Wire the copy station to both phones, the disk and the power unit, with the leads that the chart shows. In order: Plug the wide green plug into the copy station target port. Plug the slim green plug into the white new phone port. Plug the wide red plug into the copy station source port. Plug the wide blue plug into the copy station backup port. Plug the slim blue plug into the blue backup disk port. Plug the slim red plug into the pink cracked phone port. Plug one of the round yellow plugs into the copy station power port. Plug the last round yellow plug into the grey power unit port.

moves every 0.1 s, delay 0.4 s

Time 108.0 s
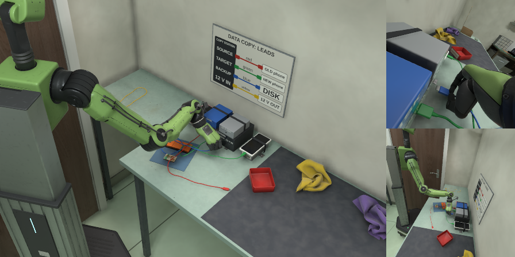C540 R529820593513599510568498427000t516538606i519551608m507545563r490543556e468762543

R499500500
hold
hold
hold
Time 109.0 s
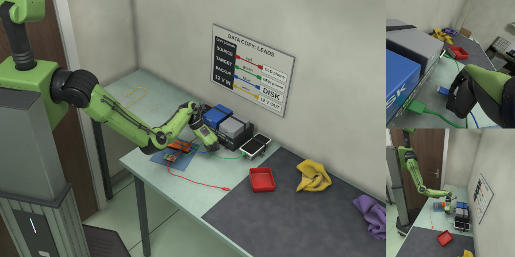C540 R528820591513599508567497426000t516538606i519551608m507545562r490544555e468762542

R503498504499502503500
R504499504
R504500504501500501500
R504500504
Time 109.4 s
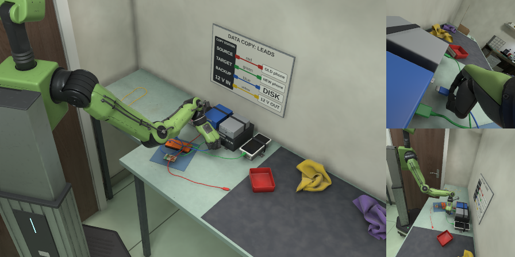C540 R529819594506600504563499423000t516538606i519551608m507545562r490544555e469760550

R503500504501500500500
R503500505501500500500
R504499505501500501500
R504499504
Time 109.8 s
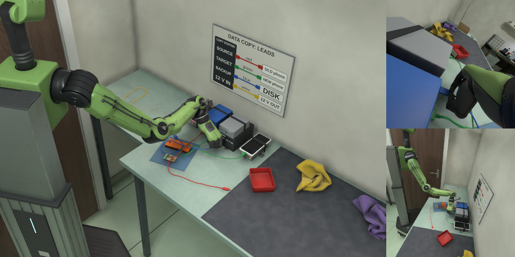C540 R530818595504600504563501422000t516538606i519551608m507545562r490544555e469759553

hold
Rt503513493i502488492
R501500502t504515491i503486490
Rt504517490i503485489
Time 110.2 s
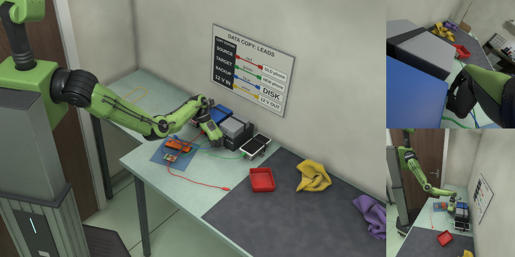C540 R532818597503600505563502422000t516538606i519551608m507545562r490544555e470758556

Rt504519488i503483487
Rt504521486i504481485
Ri505480484
Rt505521485
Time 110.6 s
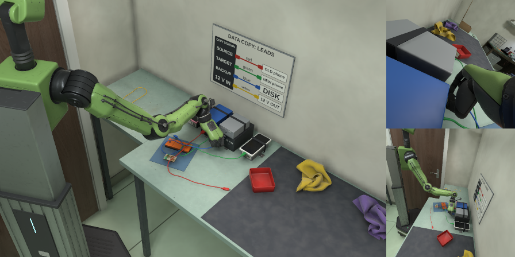C540 R532819597503600505563503422000t516538606i519551608m507545562r490544555e470758556

hold
hold
hold
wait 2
R503499502501500500500
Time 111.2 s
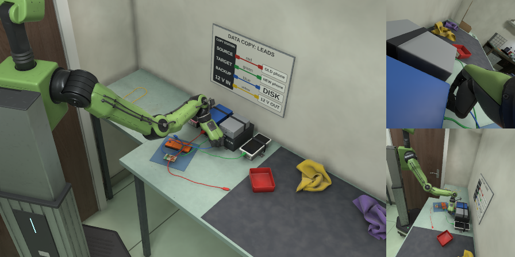C540 R532819597503600506563503422000t516538606i519551608m507545562r490544555e470758556

R504500504
R505499506
R506499507502499501500t505520487i505481485
R508499509t505517489i504483487m499500501r500499501
R509499511502499501500t504514492i503486490r500499502
R502502502500500500500t505511494i503488492m500500502
